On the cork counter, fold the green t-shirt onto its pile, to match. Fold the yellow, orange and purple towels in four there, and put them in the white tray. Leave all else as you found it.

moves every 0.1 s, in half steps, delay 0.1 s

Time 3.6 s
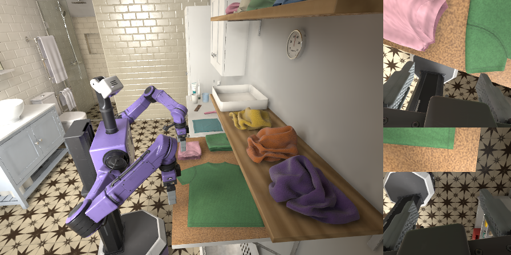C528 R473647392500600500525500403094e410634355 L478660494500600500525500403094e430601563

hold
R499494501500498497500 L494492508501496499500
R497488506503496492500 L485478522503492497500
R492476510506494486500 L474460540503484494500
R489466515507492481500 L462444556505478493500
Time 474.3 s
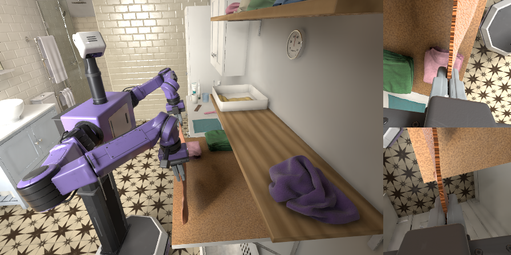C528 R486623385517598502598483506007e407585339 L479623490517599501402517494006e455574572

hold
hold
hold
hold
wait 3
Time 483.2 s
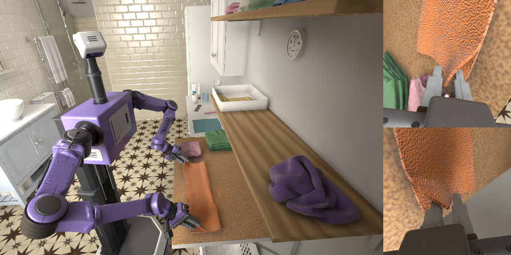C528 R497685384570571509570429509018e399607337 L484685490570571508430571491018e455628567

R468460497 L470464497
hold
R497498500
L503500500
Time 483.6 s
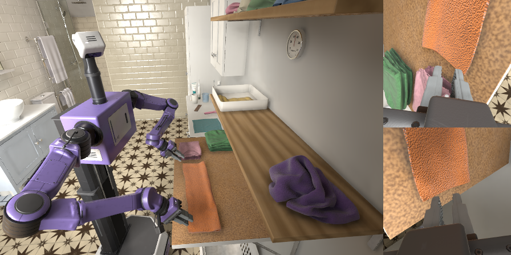C528 R492678383570571509570429509018e391603335 L479679490570570508430571491018e458625566

R500500500
hold
hold
R502498511504506504540 L503492506500502506540
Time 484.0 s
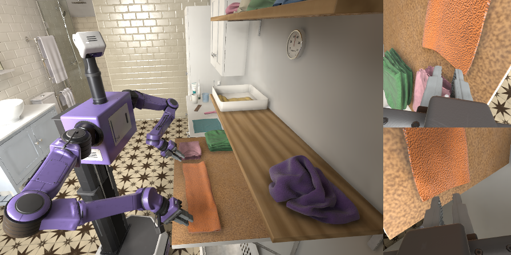C528 R492678383570571509570429509018e391603335 L479679490570570509430571491018e458625566

R504496523507512507540 L507486510501504513540
R506492540512520513540 L509474519502506520535
R506490551515526516519 L511468525501508526500
R507488558517530519500 L514464528501510528500
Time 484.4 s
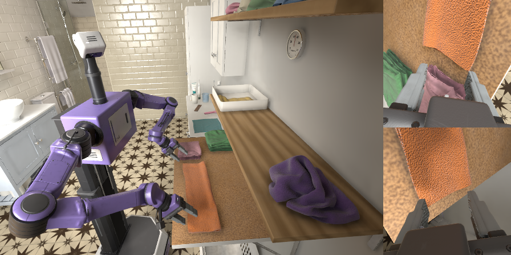C528 R492677389566575506575434497070e396604336 L480675492563577507423563494058e455622571

R507488561517530519500 L514464528500512530500
R505488560516530521500 L514462528503512530500
R505490560516530521500 L513462529501512528500
R507488558516530521500e565508522 L508464533500516524500
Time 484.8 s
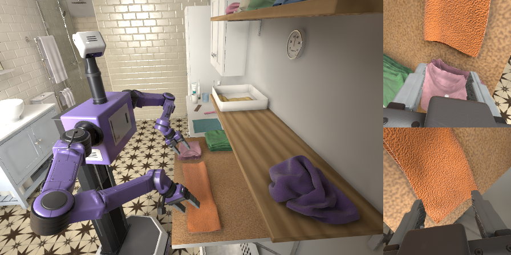C528 R493675399557582503580445476070e408605339 L483669497548588504412548501061e451616579

R508490560517530519500e562512525 L506472540500520518500
R507488561517530519500 L505478547501526513500
R505490563517530519500 L504482553501528510500
R505492568515530519500 L503482554500530508500
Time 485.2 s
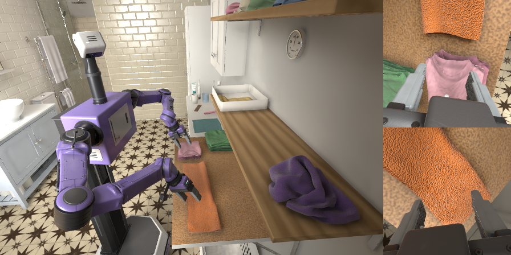C528 R495673410547588502579459455070e419607344 L484664505540592498409539514061e442611588

R506498575510532518500 L503482554500530508500
R504504585509534516500 L503482554500530508500
R502508592506536516500e587510573 L503482554500530508500
R502510598505536514500e584508578 L504482555500530508500
